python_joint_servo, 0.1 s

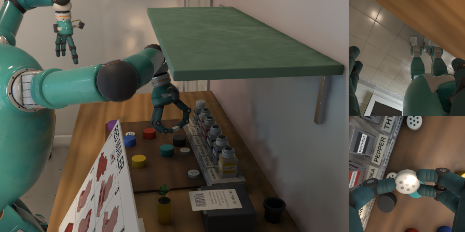R joints 99 105 -72 128 -92 95 51, 391 -424 105, 9 -33 -94, -99 7 -12, 25, tips 0 -22 129, 12 20 131, -12 21 131. L joints 131 85 -72 130 -53 97 -13, 321 196 219, 0 0 -100, 0 -100 0, 126, tips 0 75 145, 12 -74 147, -12 -74 147. Torso joints 429. Base. Camera -258 -1277 617, 55 73 -40, 80 -60 0
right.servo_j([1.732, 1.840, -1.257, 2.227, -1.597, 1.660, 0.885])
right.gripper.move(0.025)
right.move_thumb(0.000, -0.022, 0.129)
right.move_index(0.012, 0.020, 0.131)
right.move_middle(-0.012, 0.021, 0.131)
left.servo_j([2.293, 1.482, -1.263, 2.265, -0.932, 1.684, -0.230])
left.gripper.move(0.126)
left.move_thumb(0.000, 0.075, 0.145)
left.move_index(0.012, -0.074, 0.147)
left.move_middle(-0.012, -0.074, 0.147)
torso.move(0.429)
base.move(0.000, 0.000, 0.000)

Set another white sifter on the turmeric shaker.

right.servo_j([1.731, 1.843, -1.257, 2.227, -1.597, 1.657, 0.881])
right.gripper.move(0.011)
right.move_thumb(0.000, -0.011, 0.123)
right.move_index(0.012, 0.009, 0.125)
right.move_middle(-0.012, 0.009, 0.125)
left.servo_j([2.295, 1.479, -1.263, 2.266, -0.931, 1.684, -0.225])
base.move(-0.001, -0.001, 0.000)
